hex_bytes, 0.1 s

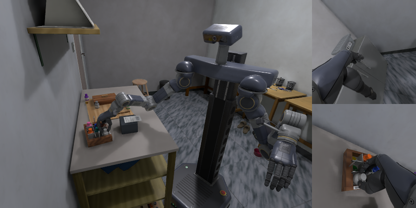R -297 609 868, -3 100 2, -100 -3 2, 21, tips 15 28 124, 24 63 125, 6 65 125, -10 43 56, -22 42 51. L 444 509 453, -12 98 -16, 58 20 79, 96, tips 15 12 123, 21 -106 124, 4 -106 125, -13 -107 122, -28 -104 102. Base. Camera 680, 1 44 90, 100 -3 0

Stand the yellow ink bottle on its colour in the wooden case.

7F5802799800800800C398008008008008008008008008008007FE80F7FF7FE814800800800800800800000800800800800800800800800800800800800800800800800800800
